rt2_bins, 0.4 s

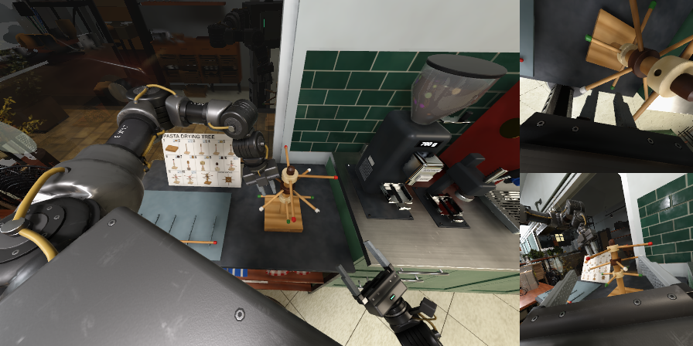R 373 -130 1092, 48 84 24, 87 -50 0, 110. L 455 181 1099, 7 -30 -95, 55 -78 29, 28. Base. Camera 119 37 1610, 58 31 -75, 47 -88 0

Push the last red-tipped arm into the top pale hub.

0 128 128 128 128 128 128 0 101 193 71 136 144 172 191 128 128 128
